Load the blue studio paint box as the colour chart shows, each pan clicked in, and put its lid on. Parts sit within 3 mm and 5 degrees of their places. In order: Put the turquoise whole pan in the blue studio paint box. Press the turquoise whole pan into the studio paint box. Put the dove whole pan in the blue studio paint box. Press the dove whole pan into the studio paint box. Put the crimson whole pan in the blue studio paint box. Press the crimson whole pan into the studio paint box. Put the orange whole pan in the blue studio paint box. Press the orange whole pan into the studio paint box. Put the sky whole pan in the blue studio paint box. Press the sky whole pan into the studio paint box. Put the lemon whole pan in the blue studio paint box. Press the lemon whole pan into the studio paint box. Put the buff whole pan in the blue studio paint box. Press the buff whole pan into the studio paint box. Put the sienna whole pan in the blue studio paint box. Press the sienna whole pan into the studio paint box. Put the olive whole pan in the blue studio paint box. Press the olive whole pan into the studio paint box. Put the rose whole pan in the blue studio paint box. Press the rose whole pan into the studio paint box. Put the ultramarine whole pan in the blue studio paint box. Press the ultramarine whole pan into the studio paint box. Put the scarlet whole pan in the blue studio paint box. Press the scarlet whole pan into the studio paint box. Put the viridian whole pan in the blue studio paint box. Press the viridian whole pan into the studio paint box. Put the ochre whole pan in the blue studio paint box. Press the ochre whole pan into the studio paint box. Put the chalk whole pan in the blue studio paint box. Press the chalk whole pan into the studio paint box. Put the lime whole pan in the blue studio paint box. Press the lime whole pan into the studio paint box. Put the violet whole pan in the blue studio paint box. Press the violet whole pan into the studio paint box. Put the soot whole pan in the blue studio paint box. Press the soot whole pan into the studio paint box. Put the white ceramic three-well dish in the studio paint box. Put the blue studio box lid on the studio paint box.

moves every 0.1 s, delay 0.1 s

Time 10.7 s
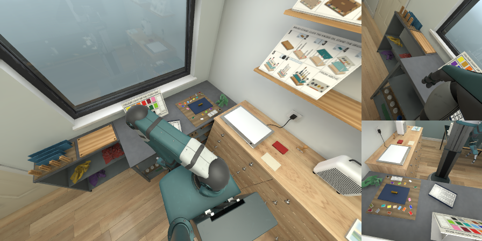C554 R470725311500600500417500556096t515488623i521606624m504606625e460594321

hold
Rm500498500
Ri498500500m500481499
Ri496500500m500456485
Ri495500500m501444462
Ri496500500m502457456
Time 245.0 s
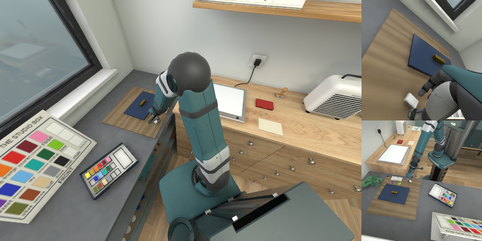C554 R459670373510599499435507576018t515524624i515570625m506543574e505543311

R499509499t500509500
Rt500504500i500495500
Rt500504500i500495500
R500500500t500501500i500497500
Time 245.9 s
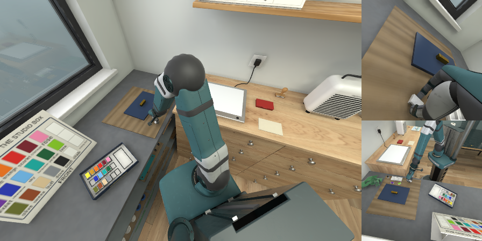C554 R458673373510600499435507576007t515531625i515562626m506543574e502545314

R499501497510479491500m500500499
R499501496514473489500
R499501496515473489500
R499501496517474490500
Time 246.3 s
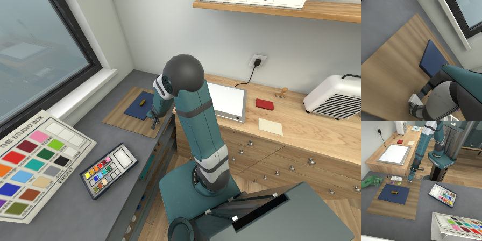C554 R458673373519596518416506554007t515530625i515562626m506543573e502545313

R500502495519475491500
R500502495521476493500
R501503495523478494500
R501504495526480495500
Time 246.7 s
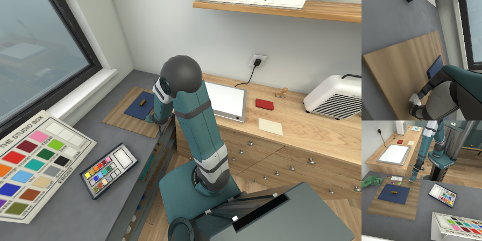C554 R458673372517582555402507521007t515530625i515562626m506543573e500546313

R502504495526483496500
R501503497517489498500t500501500i500499500
R501501499507496499500t500499500i500501500
Rt500497500i499503500
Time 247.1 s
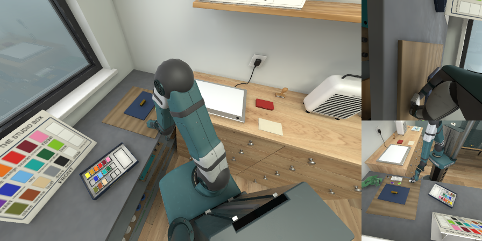C554 R458674372509565575400507506008t515530625i515562626m506543573e496549316

Rt500494500i499506500
Rt500495500i500506500m500500501
Rt500498500i500504500
Rt500501500
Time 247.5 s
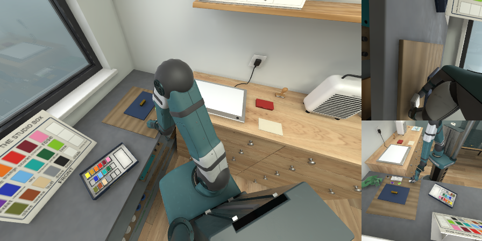C554 R458674372509565575400507506015t515525625i515567626m507543573e496549316

R500499500498501500500t500497500i500504500m500500501
R499494502489506501500t500494500i500507500
R498488504480513503500
R499487504476518505500
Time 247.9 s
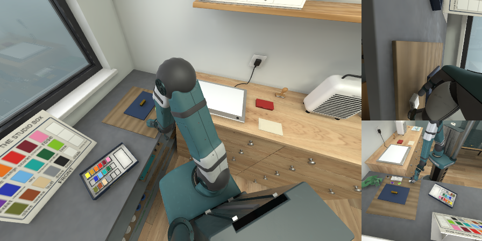C554 R458673372513572568401507511021t515522625i515572626m507543574e498548314

R500490503476520506500
R500493503478522507500
R500494503480523508500
R501495503482524509500
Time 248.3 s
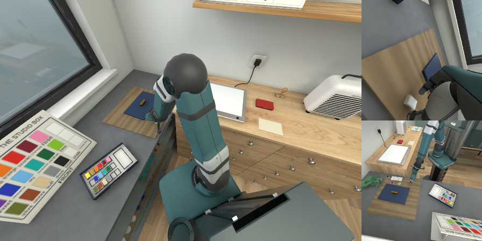C554 R458669372520592533409506541025t515519625i515575626m507543574e503543310

R502496503484525510500
R503497502486526512500
R503497502488527513500
R504497501489526513500
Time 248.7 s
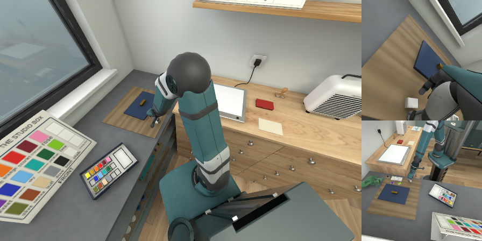C554 R459668372513599509426504567025t515519625i515575626m507543574e504542310

R505498501490526514500
R506498500491526515500
R505498500493526516500
R505498500494526517500
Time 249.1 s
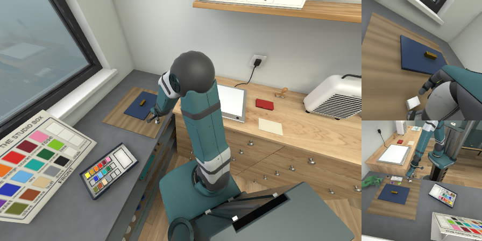C554 R460667371490599493459502591025t515519625i515575626m507543574e507542309

R506499499495525518500
R506500498497524520500
R506500498498523521500
R506500497499522523500
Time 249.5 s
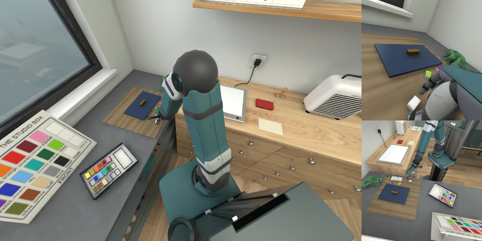C554 R460667371465594495488500599025t515519625i515575626m507543574e508541309

R506501497501519522500
R504501498501512515500
hold
hold
